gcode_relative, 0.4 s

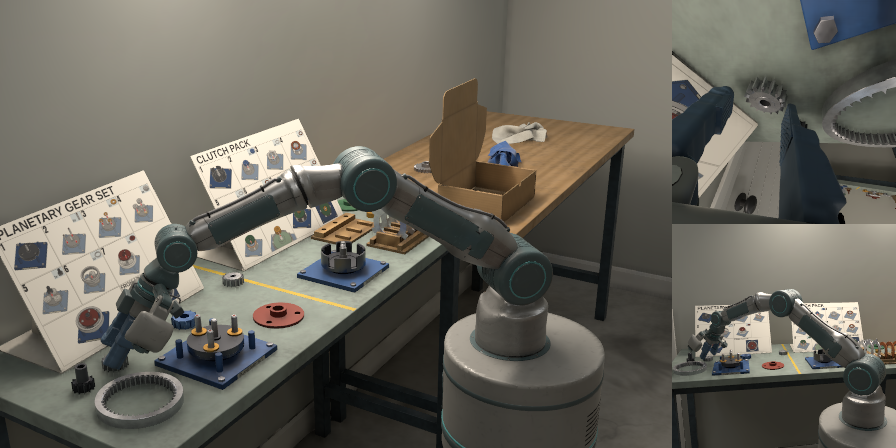R 610 602 30, 36 41 -84, -76 65 -1, 60. Base. Camera -450 1593 838, 46 -81 -36, -87 -49 -2

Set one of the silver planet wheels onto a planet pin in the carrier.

G91 G1 X0.3 Y-0.3 Z-6.6
